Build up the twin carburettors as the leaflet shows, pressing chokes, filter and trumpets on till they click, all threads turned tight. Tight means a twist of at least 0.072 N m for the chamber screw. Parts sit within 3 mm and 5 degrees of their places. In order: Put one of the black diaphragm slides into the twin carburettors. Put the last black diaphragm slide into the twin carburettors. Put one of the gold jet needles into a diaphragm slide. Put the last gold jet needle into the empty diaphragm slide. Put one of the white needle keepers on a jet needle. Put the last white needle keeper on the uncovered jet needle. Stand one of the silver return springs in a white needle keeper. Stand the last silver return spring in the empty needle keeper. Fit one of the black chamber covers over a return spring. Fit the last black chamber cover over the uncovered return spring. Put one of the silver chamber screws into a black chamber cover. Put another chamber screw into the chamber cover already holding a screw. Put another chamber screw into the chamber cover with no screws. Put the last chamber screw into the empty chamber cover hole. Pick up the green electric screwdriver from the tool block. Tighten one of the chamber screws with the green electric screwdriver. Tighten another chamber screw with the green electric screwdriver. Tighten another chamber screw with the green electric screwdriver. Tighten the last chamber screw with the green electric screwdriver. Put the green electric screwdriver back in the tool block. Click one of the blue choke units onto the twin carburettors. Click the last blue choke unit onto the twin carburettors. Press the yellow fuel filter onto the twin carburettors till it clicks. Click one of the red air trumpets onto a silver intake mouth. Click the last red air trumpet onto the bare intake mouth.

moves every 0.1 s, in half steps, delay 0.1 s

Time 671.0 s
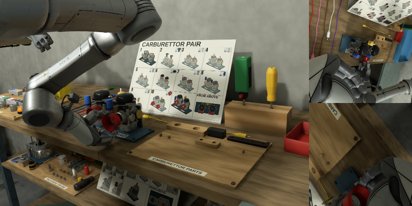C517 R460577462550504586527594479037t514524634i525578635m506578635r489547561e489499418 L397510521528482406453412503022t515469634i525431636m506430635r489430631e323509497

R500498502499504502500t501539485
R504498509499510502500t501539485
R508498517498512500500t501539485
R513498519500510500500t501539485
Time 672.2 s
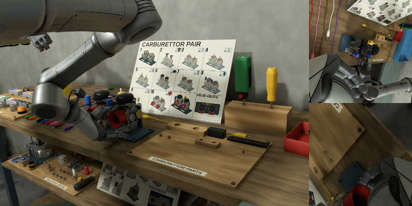C517 R465578469557507582524594476037t514524633i526577635m506577634r489547561e490500417 L397509521528482406453412503022t515469634i525431636m506430635r489430631e324509497

Rt504540485
R519498520t504539485m500482494
R522498523t504539485
R522498523t504539486i497479495
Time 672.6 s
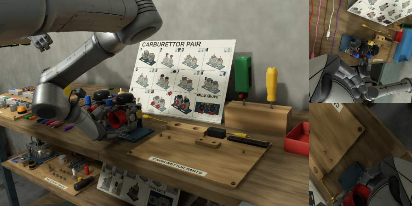C517 R465578470557507582524594476037t514524633i527577635m506577634r489547561e490500417 L397509521528482406453412503022t515469634i525431636m506430635r489430631e324509497

Rt504539486i497480495
R517496520t504539486m500483495
Rt504538486
Rt504538487
R514498515t504538487
R508496506t504538487
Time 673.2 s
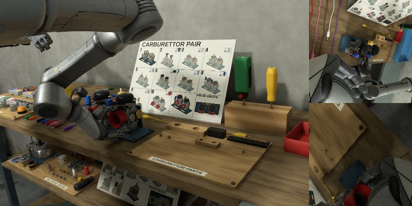C517 R465578470557507582524594476037t514524633i527577635m506577634r489547561e491500417 L397509521528482406453412503022t515469634i525431636m506430635r489430631e324509497

R502496500t504538487
R499496494t504538487
R496496491t504538487
Rt504538486
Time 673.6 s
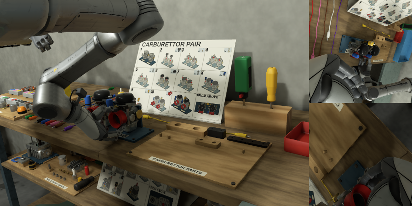C517 R465578470557506582524594476037t514524634i527577635m506577634r489547561e490500417 L398510522528482406453412503022t515469634i525431636m506430635r489430631e324509497

Rt504538486
Rt504538486
Rt504538487
R498498490t502520495i498489498m500491497
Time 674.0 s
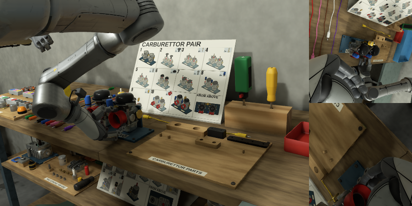C517 R465578470557506582524594476037t514524634i527577635m506578634r489547561e490500417 L397510522528482406453412503022t515469634i525431636m506430635r489430631e323509497

R499496488t500500499i500499500m500499500
R499496486t500499500i500501500m500501500
hold
Rt500500501i500501500
